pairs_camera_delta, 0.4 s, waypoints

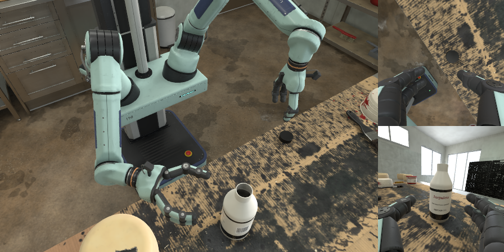R 22 196 775, 95 23 -22, -31 71 -63, 116, tips 0 -70 177, 15 68 178, -15 68 178. L 342 -70 996, 2 67 74, 5 74 -67, 73, tips 0 49 177, 15 -47 178, -15 -47 178. Camera 835, -2 -67 -75

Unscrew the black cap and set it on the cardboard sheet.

done
